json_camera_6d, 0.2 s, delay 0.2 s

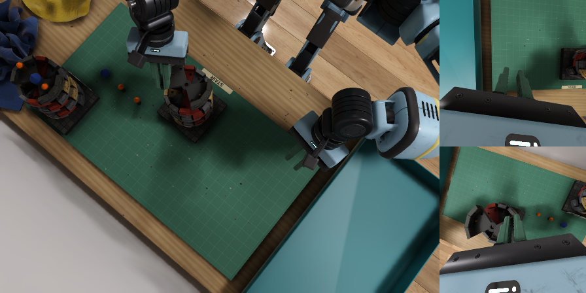R -122 -138 898, -3 59 81, -99 -10 4, 7. L 166 30 927, -33 42 84, -63 -76 14, 18. Base. Camera 1080, -1 -18 -98
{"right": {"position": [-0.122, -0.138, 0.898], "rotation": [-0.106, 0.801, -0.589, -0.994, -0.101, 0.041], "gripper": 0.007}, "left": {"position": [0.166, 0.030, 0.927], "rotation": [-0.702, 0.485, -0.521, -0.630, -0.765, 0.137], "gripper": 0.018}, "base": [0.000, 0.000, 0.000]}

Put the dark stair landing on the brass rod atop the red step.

{"right": {"position": [-0.122, -0.134, 0.912], "rotation": [-0.109, 0.797, -0.593, -0.994, -0.103, 0.043], "gripper": 0.000}, "left": {"position": [0.166, 0.030, 0.927], "rotation": [-0.702, 0.484, -0.522, -0.629, -0.765, 0.138], "gripper": 0.018}, "base": [0.000, 0.000, 0.000]}
